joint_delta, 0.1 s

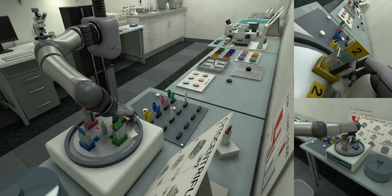R joints 94 64 72 59 -43 -74 -88, 515 -365 100, 0 1 -100, 30 95 1, 18, tips 14 18 91, 14 61 91, 5 37 62, -9 34 55. Torso joints 723. Base. Camera 853 -673 489, -52 67 -52, 81 59 -5

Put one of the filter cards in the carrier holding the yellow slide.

R498499499497501500498496t500502500i501495500m500500500r500500501
